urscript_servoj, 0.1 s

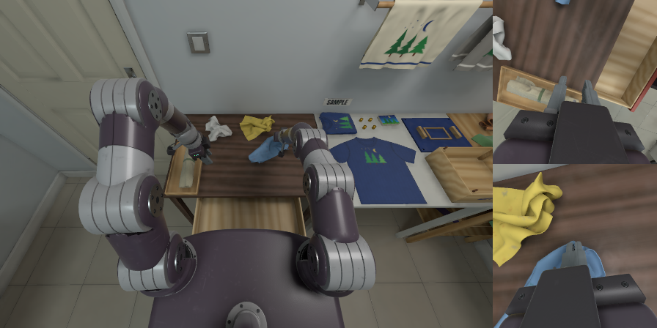R joints -1 77 18 46 -8 -1 8, 709 -181 809, 64 1 -77, 2 -100 0, 3. L joints 4 25 29 96 31 29 -111, 466 159 962, 10 -24 -96, -98 -18 -6, 31. Torso joints 763. Base. Head 0 57. Camera 13 0 1625, 54 0 -84, 0 -100 0
servoj([-0.0102, 1.3461, 0.3143, 0.8094, -0.1469, -0.0214, 0.1422]) # right
rq_move(248) # right
servoj([0.0644, 0.4310, 0.5137, 1.6669, 0.5451, 0.5032, -1.9434]) # left
rq_move(171) # left
set_torso([0.763])
set_base([0.000, 0.000, 0.0000])
set_head([0.0016, 1.0008])

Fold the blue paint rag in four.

servoj([-0.0086, 1.3618, 0.2750, 0.8401, -0.1736, -0.0289, 0.1679]) # right
rq_move(240) # right
set_base([0.000, 0.000, 0.0001])
